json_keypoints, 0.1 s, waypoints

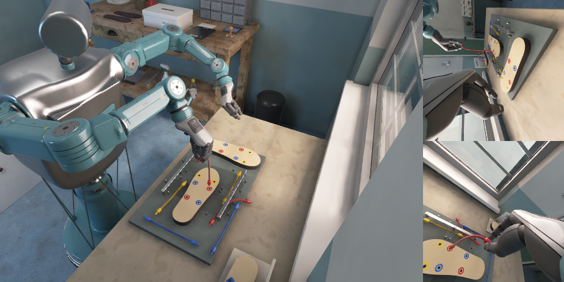R 560 22 239, 0 0 -100, 97 -26 0, 1, tips 16 36 124, 16 58 126, 7 45 63. L 532 417 142, 69 10 -72, -17 99 -3, 9, tips 15 -29 124, 15 -63 125, 6 -44 74. Base. Camera 841 -498 817, -32 68 -65, 89 45 3
{"right": {"points": [560.6, 22.5, 358.7, 550.3, 24.6, 238.7, 570.2, 19.3, 238.7], "thumb": [15.6, 35.7, 124.3], "index": [16.1, 58.1, 125.8], "middle": [6.8, 44.6, 62.9]}, "left": {"points": [449.8, 405.4, 228.5, 530.0, 431.5, 142.0, 535.0, 402.9, 142.8], "thumb": [15.0, -29.3, 124.4], "index": [15.2, -63.2, 125.2], "middle": [6.4, -43.7, 74.2]}, "base": [0.0, 0.0, 0.000]}

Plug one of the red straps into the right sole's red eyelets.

{"right": {"points": [559.8, 21.3, 358.9, 550.3, 24.6, 238.9, 569.6, 19.4, 238.9], "thumb": [16.1, 44.9, 121.4], "index": [17.6, 48.5, 122.6], "middle": [6.8, 44.6, 63.7]}, "left": {"points": [453.4, 384.3, 212.5, 532.8, 400.5, 122.9, 537.0, 372.2, 126.1], "thumb": [15.3, -29.1, 123.8], "index": [15.0, -63.4, 125.0], "middle": [6.3, -43.7, 74.8]}, "base": [-0.1, -0.4, 0.000]}
